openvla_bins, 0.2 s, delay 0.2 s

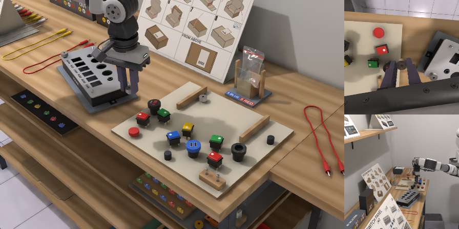R -111 -71 1160, 3 80 60, -89 -25 39, 22. Base. Camera 736, -4 -80 -60

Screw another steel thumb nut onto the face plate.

110 104 157 126 69 82 1 128 128 128
